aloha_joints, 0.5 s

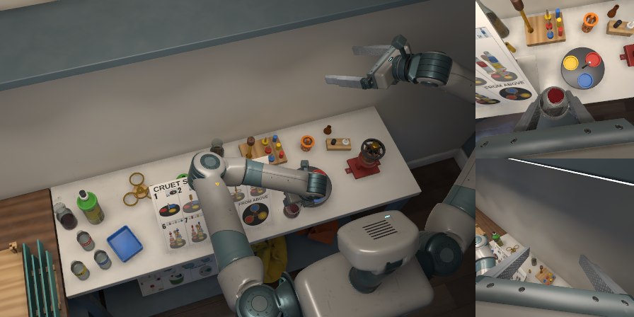R joints 115 54 -68 116 -90 75 -142, 604 -190 681, 69 44 -57, 53 -85 0, 128. L joints 83 5 -106 116 63 -85 115, 464 -73 142, 26 0 -97, -1 -100 0, 58. Torso joints 893. Base. Camera -111 404 1678, 45 -19 -87, -31 -95 4
[1.448, 0.081, -1.843, 2.022, 1.091, -1.482, 2.009, 0.46, 1.998, 0.945, -1.185, 2.029, -1.563, 1.305, -2.487, 1.00, 0.893, 0.000, 0.000, 0.000]

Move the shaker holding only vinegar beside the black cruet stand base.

[1.399, 0.077, -1.879, 1.990, 1.033, -1.460, 2.005, 0.38, 1.999, 0.945, -1.185, 2.029, -1.563, 1.304, -2.487, 1.00, 0.893, 0.000, 0.000, 0.000]
